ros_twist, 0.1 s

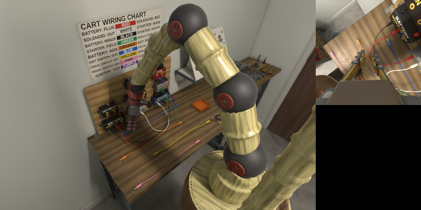R 594 -11 1072, 9 17 -98, 74 -67 -5, 21. Camera 45 434 1833, 47 -59 -65, -78 -63 1

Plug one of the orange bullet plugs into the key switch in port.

twist: {linear: {x: -0.015, y: 0.165, z: -0.143}, angular: {x: 0.01, y: 0.02, z: 0.96}}
gripper: {position: 0.021}
